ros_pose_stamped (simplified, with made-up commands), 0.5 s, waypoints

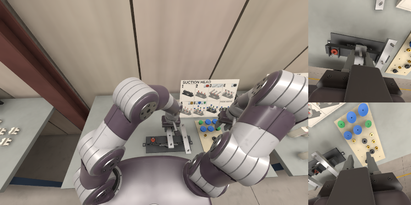R 297 -409 186, 0 0 -100, -29 -96 0, 40. L 316 -110 149, 0 0 -100, 0 -100 0, 29. Base. Camera 17 -6 785, 63 -3 -78, -5 -100 0
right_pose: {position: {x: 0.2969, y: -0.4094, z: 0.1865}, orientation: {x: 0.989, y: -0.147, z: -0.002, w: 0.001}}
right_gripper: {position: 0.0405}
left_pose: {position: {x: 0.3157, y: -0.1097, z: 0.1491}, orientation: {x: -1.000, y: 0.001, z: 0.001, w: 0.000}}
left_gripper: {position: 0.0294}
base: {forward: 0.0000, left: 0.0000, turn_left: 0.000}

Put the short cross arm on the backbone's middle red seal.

right_pose: {position: {x: 0.2968, y: -0.4086, z: 0.1869}, orientation: {x: 0.989, y: -0.147, z: -0.002, w: 0.001}}
left_pose: {position: {x: 0.3159, y: -0.1110, z: 0.1367}, orientation: {x: -1.000, y: 0.002, z: 0.002, w: 0.000}}
left_gripper: {position: 0.0201}
base: {forward: 0.0004, left: -0.0002, turn_left: 0.000}
